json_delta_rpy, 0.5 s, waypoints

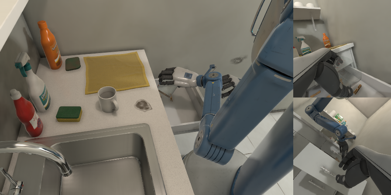R 252 -260 88, 57 56 -60, 43 42 80, 30, tips 21 41 177, 30 92 178, 6 92 178, -18 93 173, -39 95 156. L 516 -92 190, 58 -17 -80, -79 -37 -49, 107, tips 22 -4 177, 30 -132 178, 6 -131 178, -18 -127 172, -39 -127 155. Camera 138 781 989, 37 -59 -71, -83 -56 3

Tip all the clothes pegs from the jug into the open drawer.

{"right": {"position": {"x": 0.1, "y": -0.2, "z": -0.1}, "rotation": {"roll": -0.1, "pitch": 0.0, "yaw": 0.0}, "thumb": {"thumb_x": 0.0, "thumb_y": -0.6, "thumb_z": -0.4}, "index": {"index_x": 0.7, "index_y": 0.1, "index_z": 0.2}, "middle": {"middle_x": 0.0, "middle_y": -0.1, "middle_z": 0.0}, "ring": {"ring_x": 0.0, "ring_y": -0.1, "ring_z": 0.0}, "little": {"little_x": 0.0, "little_y": -0.4, "little_z": 0.0}}, "left": {"position": {"x": -54.5, "y": 51.7, "z": -36.3}, "rotation": {"roll": 21.4, "pitch": -2.8, "yaw": -1.8}, "grip": 0.67, "thumb": {"thumb_x": 0.4, "thumb_y": -22.2, "thumb_z": 0.7}, "index": {"index_x": 0.0, "index_y": 12.5, "index_z": 1.0}, "middle": {"middle_x": 0.2, "middle_y": 7.6, "middle_z": -0.1}, "ring": {"ring_x": 0.1, "ring_y": 2.7, "ring_z": 0.0}, "little": {"little_x": -0.5, "little_y": -2.2, "little_z": -0.8}}}
